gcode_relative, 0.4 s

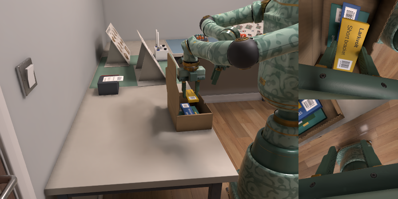R 355 -61 936, 24 -3 -97, -12 -99 0, 50. L 479 59 915, -1 1 -100, -99 -14 1, 44. Base. Camera 607 1050 1370, 5 -90 -43, -100 -4 -4

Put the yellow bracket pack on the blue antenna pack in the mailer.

T2 G91 G1 X1.1 Y-2.6 Z0.0 A0.0 B0.0 C-0.3 S41.7
